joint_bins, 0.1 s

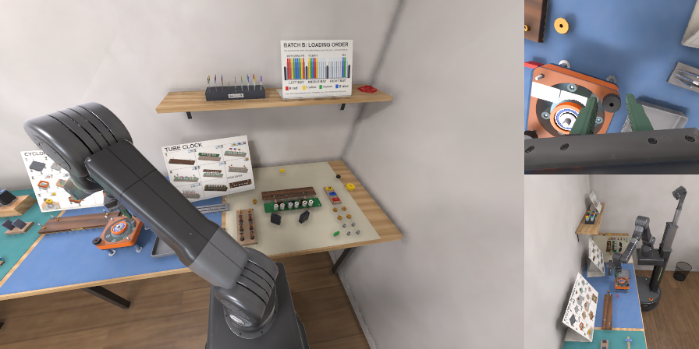R joints -57 50 72 -1 58 33, 433 448 112, 1 0 -100, 40 -92 1, 39. Torso joints 495. Base. Head -9 41. Camera -86 -10 723, 74 -11 -66, -15 -99 0

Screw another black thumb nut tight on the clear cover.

128 128 128 128 127 105 91 128 128 128 128 128 128
